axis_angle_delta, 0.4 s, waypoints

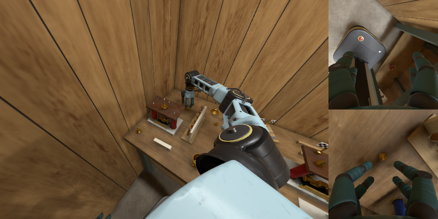R 451 -585 827, 0 0 -100, -86 51 0, 41, tips 19 -28 131, 19 28 131, -19 28 132, -19 -28 131. L 239 171 709, 11 -37 -92, 67 -65 34, 112, tips 19 66 131, 19 -66 131, -19 -66 131, -19 66 131. Base. Head -42 45. Camera 112 -56 1374, 53 -47 -71, -67 -74 0

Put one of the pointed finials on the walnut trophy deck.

right position: 0.0 0.0 -1.9; rotation: -0.06 -0.30 -0.95 0.1; gripper: 3.3; thumb: 0.0 0.2 0.0; index: 0.0 -0.4 -0.1; middle: 0.0 -0.4 -0.1; ring: 0.0 0.5 -0.1
left position: 0.0 0.0 0.0
base: 0.0 0.0 0.0
